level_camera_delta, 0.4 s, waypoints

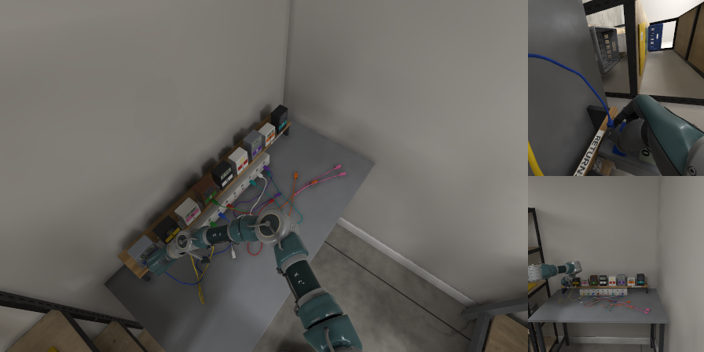R -397 993 277, -58 73 36, -51 2 -86, 0, tips 22 40 123, 15 60 127, 7 45 63, -10 43 56, -22 42 51. Base. Camera 1119, 0 83 55, 100 0 0

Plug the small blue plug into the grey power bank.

R497500511502501500500t498528486i508463481r501500500l500500500 B500500500
